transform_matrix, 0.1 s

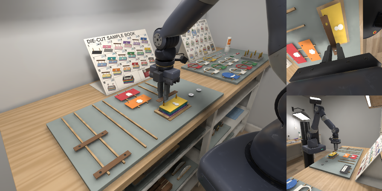R 447 119 92, 0 1 -100, -93 -36 0, 17. Base. Camera -64 402 428, 81 -31 -50, -37 -93 -2
matrix: 0.359 -0.933 0.002 0.447 -0.933 -0.359 0.005 0.119 -0.004 -0.004 -1.000 0.092; gripper: 0.017
base: 0.000 0.000 0.000

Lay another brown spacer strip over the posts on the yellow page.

matrix: 0.359 -0.933 0.004 0.453 -0.933 -0.359 0.000 0.104 0.001 -0.004 -1.000 0.088; gripper: 0.013
